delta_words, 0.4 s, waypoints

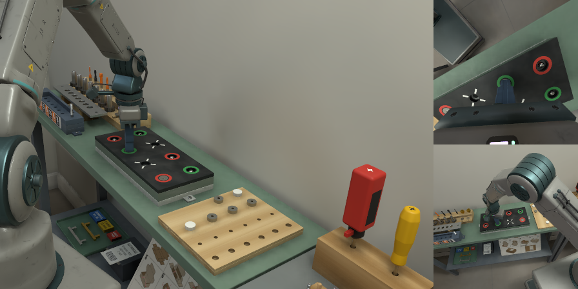R -195 496 1041, -1 100 1, -25 -1 97, 0. Base. Camera 552, 3 42 91, 100 -6 0

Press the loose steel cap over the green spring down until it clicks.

R right 1 up 1 near 2 tipaway 0 open 1 B500500500
